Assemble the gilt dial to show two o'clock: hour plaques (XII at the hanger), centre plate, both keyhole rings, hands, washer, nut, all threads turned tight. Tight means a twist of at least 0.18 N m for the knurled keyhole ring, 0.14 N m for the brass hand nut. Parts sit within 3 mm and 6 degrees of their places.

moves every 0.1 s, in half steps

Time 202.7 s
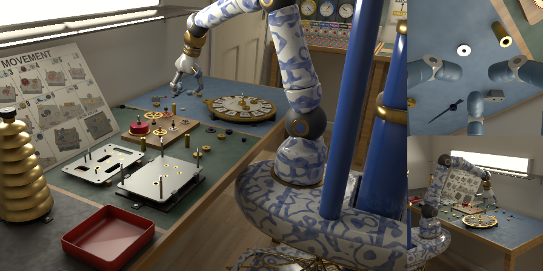C524 R478603569478597513403477505030t500477632i520512632m480512632e545514504

R413522509520446503500
R415520509520446503500
R417518511522446504500
R418518510524450502500
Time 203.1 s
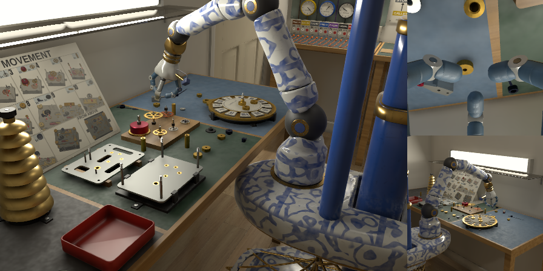C524 R458607572471594517410479462030t500477632i520512632m480512632e535519509

R425516509523454501500
R428514510521456502500
R431514510521456502500
R434512511523456501500
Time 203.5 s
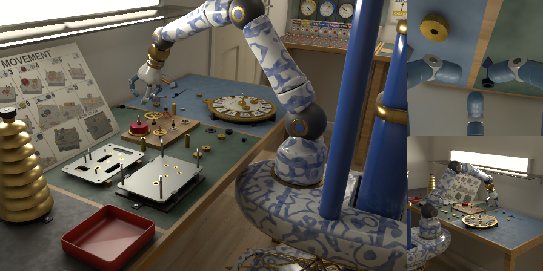C524 R442611573464591520429488431030t500477632i520512632m480512632e527525514

R432512512526454499500
R437512511526454499500
R445510510523458498500
R460508509520464498500
